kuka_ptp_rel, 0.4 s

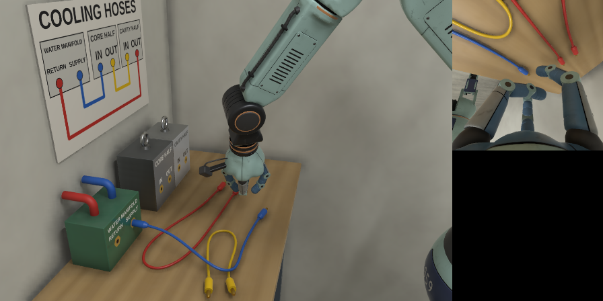R joints 13 31 109 -35 34 108, 444 -193 94, -1 -35 -94, -3 -94 35, 33, tips 0 24 116, 21 13 146, -22 13 146. Torso joints 280. Base. Camera 401 604 565, 10 -90 -41, -99 -11 0

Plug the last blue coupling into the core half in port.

PTP_REL {A1 2.64, A2 3.09, A3 1.07, A4 -0.53, A5 1.33, A6 13.62}
GRIP(32.7)
